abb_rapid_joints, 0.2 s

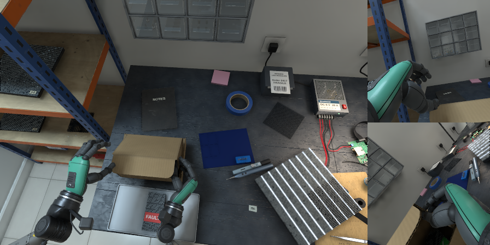R joints 13 22 -39 110 -60 -57 166, 566 -113 126, 91 41 -8, 41 -91 -1, 1, tips 16 37 124, 21 53 125, 4 53 125, -12 52 121, -28 51 109. L joints 31 47 -43 134 -18 -56 91, 532 88 234, 69 -39 -61, -72 -23 -66, 52, tips 15 -13 124, 21 -80 125, 4 -80 125, -12 -81 121, -28 -83 109. Torso joints 218. Base. Camera 350 -191 862, 44 10 -89, 11 -99 -5
T_ROB_R: MoveAbsJ [13.1,22.3,-39.0,109.5,-60.0,-56.8,165.9], vmax, fine, tool0;
T_ROB_R: g_MoveTo 1.2;
T_ROB_R: Set_thumb [16.1,37.1,124.3];
T_ROB_R: Set_index [20.9,53.3,125.0];
T_ROB_R: Set_middle [4.0,53.2,125.2];
T_ROB_R: Set_ring [-12.1,51.9,121.4];
T_ROB_R: Set_little [-27.8,50.6,108.7];
T_ROB_L: MoveAbsJ [31.3,47.4,-42.7,133.9,-18.0,-56.3,90.8], vmax, fine, tool0;
T_ROB_L: g_MoveTo 51.9;
T_ROB_L: Set_thumb [14.6,-13.2,124.4];
T_ROB_L: Set_index [21.3,-80.2,125.1];
T_ROB_L: Set_middle [4.1,-80.0,125.1];
T_ROB_L: Set_ring [-12.5,-80.5,121.5];
T_ROB_L: Set_little [-27.7,-83.0,109.0];
Set_torso [218.3];
Set_base [0.0,0.0,0.0];

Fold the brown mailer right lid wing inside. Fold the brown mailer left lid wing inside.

T_ROB_R: MoveAbsJ [13.1,22.4,-38.9,109.3,-59.8,-56.5,166.0], vmax, fine, tool0;
T_ROB_R: g_MoveTo 0.0;
T_ROB_R: Set_thumb [15.2,45.9,121.4];
T_ROB_R: Set_index [20.7,51.2,123.9];
T_ROB_R: Set_middle [4.2,51.0,124.6];
T_ROB_R: Set_ring [-11.9,50.5,120.9];
T_ROB_R: Set_little [-27.7,50.5,108.7];
T_ROB_L: MoveAbsJ [40.6,42.6,-49.7,131.6,-12.6,-60.7,77.5], vmax, fine, tool0;
T_ROB_L: Set_thumb [14.7,-13.3,124.5];
T_ROB_L: Set_index [21.3,-80.7,125.5];
T_ROB_L: Set_middle [4.1,-80.1,125.7];
T_ROB_L: Set_ring [-12.4,-80.7,121.5];
T_ROB_L: Set_little [-27.7,-82.1,109.1];
